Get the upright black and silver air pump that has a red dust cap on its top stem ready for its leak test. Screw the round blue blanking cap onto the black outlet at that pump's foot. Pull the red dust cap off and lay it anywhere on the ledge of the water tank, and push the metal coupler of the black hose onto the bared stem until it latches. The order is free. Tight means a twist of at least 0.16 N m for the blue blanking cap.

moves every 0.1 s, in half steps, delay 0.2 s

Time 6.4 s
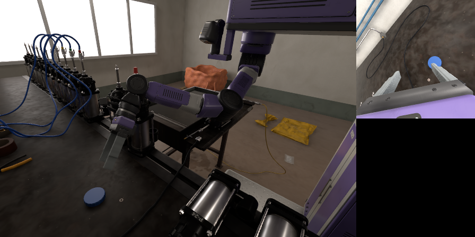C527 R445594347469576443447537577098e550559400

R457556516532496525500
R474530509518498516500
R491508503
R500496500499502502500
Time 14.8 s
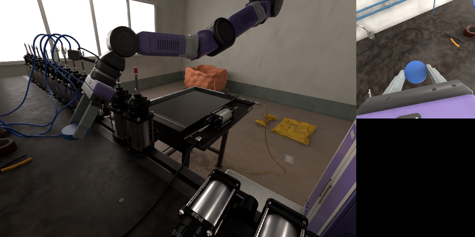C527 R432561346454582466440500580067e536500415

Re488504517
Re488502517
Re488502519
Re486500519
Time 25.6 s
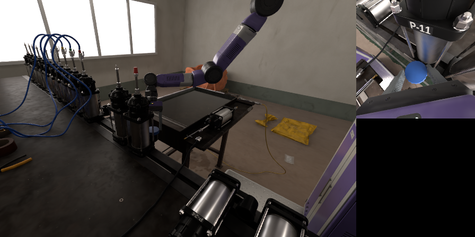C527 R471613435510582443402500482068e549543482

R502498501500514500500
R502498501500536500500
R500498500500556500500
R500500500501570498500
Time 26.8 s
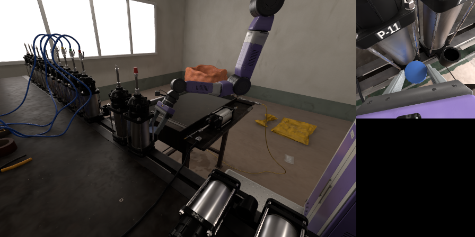C527 R471613436449582473453499588068e588557474

R500498500498540499500
R500498500498518499510
hold
R500498500500500500500
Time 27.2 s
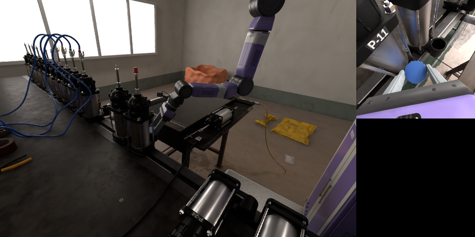C527 R470613436443582490482500598068e589557473

hold
hold
R503496499498482499500
R503496499500456500500
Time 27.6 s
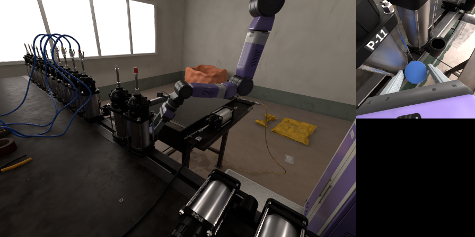C527 R470614436443582490482500598078e589557473

R502498501500436500500
R503498499500426500500
R501496498500420500500
R503498497498414499500
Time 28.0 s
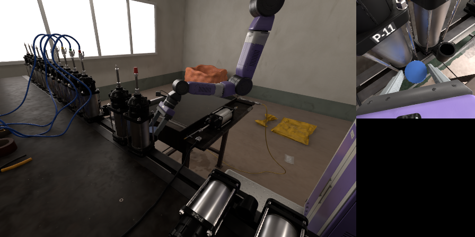C527 R471614436453582468443500582078e586557475

R505498497498408499500
R504498499500406500500
R504496501500408500500
R504496501500418500500
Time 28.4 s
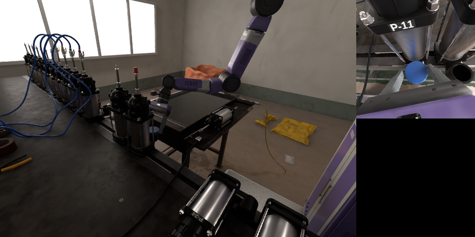C527 R471614435478582447407500537078e574554478

R504496501501438498497
R504496501501466498496
hold
R504496501500500500497
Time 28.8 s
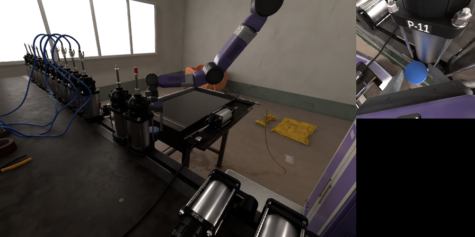C527 R471614435509582443401500484078e550544482

hold
R501498503500500500497
hold
R502498501500500500497
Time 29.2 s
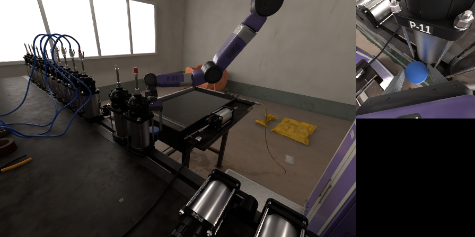C527 R472613435510582443402500483068e549543483

hold
hold
R502498501502508501500
R502498501502528501500
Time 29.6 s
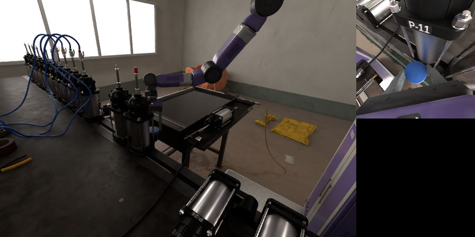C527 R472613435510581443402500482067e548543483

R500498500500548500500
R500498500498564499500
R500498500500574500500
R500498500500576500500
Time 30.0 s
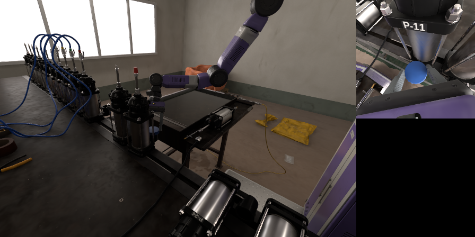C527 R471613435491582443401500515067e562550481

R500498500498576499500
R500498500498576499500
R499498502498578499500
R499498502498576499500
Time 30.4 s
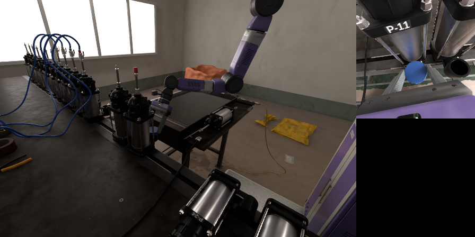C527 R471614436465582455421500561067e577555477

R499498502498574499500
R500498500498566499500
R500498500497550501500
R500498500497526501500
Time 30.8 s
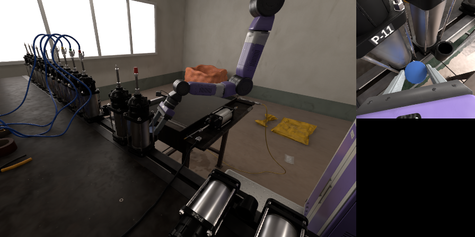C527 R470614436446582481466500594067e589557474

hold
hold
hold
hold
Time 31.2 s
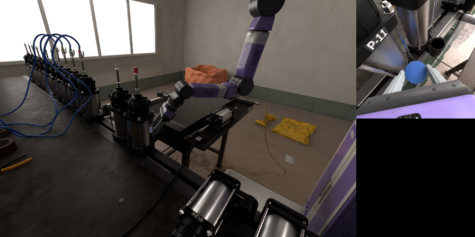C527 R470614436443582490483500599067e589557473

R501498498500500500510
hold
hold
hold
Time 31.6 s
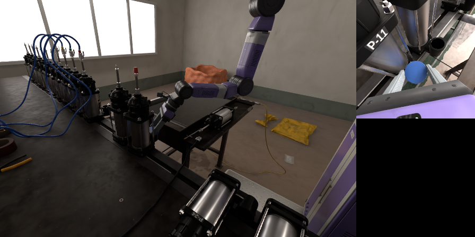C527 R470614436443582491483499599067e589557473

R502496501498490499500
R502498501498466499500
R502498501500444500500
R503498499500430500500
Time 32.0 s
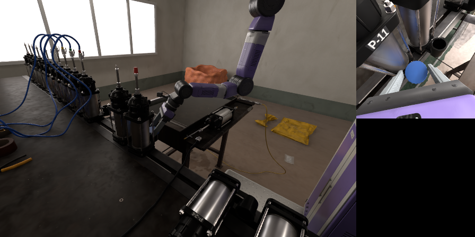C527 R471614436444582486476500597077e589557473

R503498497500422500500
R503498499500416500500
R503498499500410500500
R503496499500406500500
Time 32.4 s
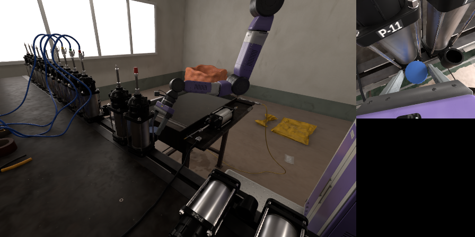C527 R471614435459582460430500571077e585557475

R504496499500406500500
R506496502500414500500
R505496504501428498497
R503496503501454498496
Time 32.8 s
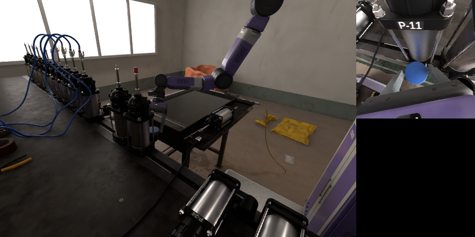C527 R471614435498582442400499503077e557548482

R502496501500482500497
hold
R502498501500500500497
hold
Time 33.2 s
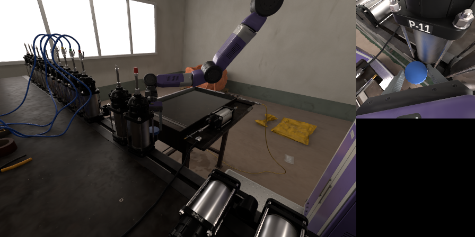C527 R472614435510581443402500482071e548543483

R502496501500500500497
hold
R502496501500502500500
R502496501500520500500
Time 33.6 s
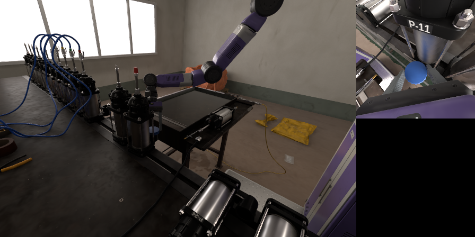C527 R472614435510581443402500482067e548543483

R500498500500540500500
R500498500500558500500
R500498500500572500500
R500498500500576500500
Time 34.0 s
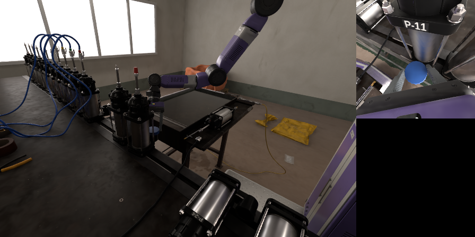C527 R471614435498582442400500502067e555547482

R500498500498576499500
R500498500498576499500
R499498502498578499500
R499498502498576499500
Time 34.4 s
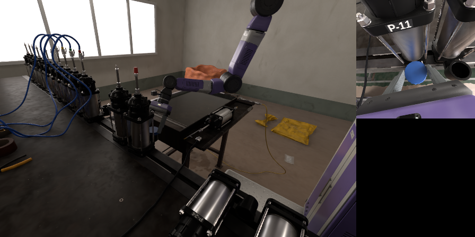C527 R471614436467582453417499556067e576555478

R499498502498576499500
R500498500498570499500
R502498501498558499500
R502498501498538499500
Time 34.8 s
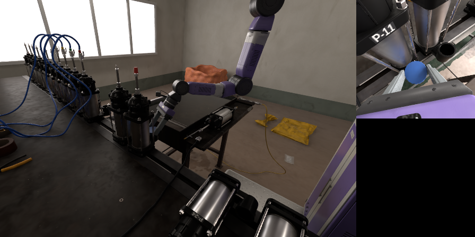C527 R470614436447582478461500592068e588557474

R499498502500516500500
R499496502
hold
R499496502500500500510
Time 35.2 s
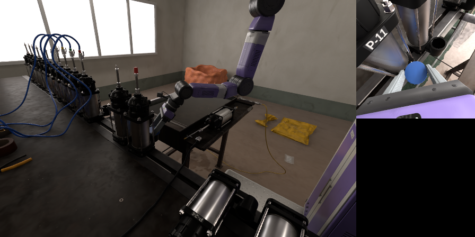C527 R471614436443582490482500598067e589557473

hold
hold
hold
hold
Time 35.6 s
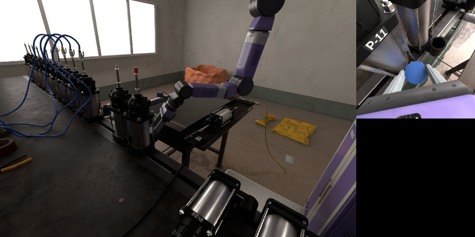C527 R470614436444582490482500598076e589557473

R503498499500488500500
R503498499500470500500
R503498499500456500500
R503498499500448500500
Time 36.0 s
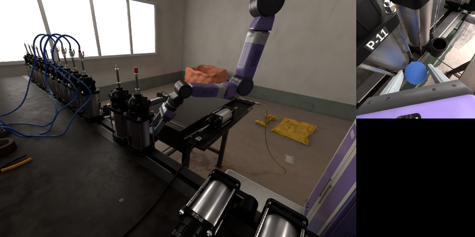C527 R470614436444582486476500597077e589557473

R503498499500448500500
R500496500500456500497
R500498500498472499496
R503498499
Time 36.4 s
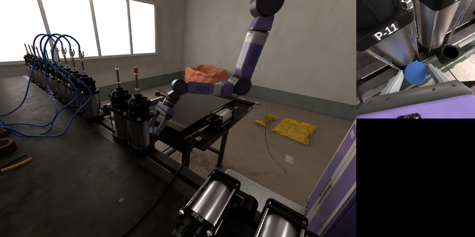C527 R471614436453582467442500582077e587557475

R502498501500498500497
hold
R502498501500500500497
hold
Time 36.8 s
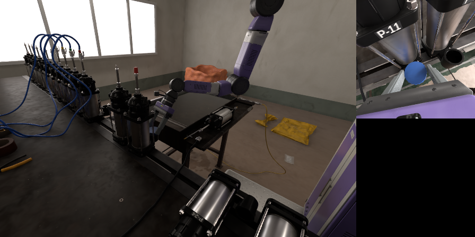C527 R471614436456582463435500576070e585557475

R499496502499500502497
hold
hold
R499496502502502501500
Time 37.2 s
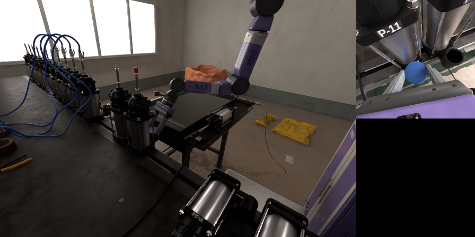C527 R471614435456581462435501576067e585557475

R499496502502510501500
R499498502500520500500
R497498501500528500500
R499496502500528500500
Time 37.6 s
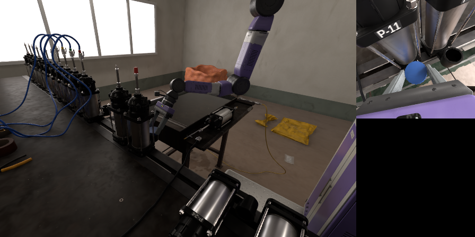C527 R471614436455582465439500579067e585557475

R499496502499518502500
R499496502499508502500
R499496502500504500500
hold
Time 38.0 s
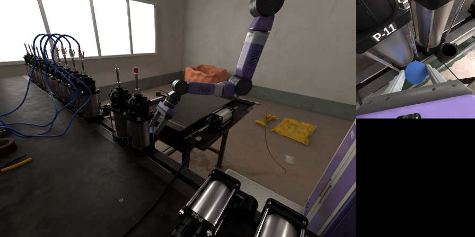C527 R471614436449582472452500588067e588557474

hold
R499498502500502500511
hold
hold
